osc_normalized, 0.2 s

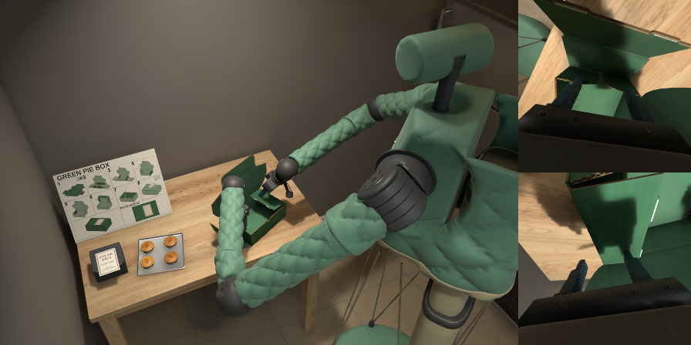R 684 -142 103, 52 -6 -85, 15 99 2, 66. L 700 73 82, 2 0 -100, 99 -14 2, 78. Base. Camera -87 1062 1466, 42 -62 -66, -85 -53 -3

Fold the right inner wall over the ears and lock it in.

[0.002, 0.027, -0.129, -0.028, 0.005, -0.006, 0.01, 0.000, 0.002, 0.000, 0.000, 0.000, 0.000, -0.41, 0.000, 0.000, 0.000]
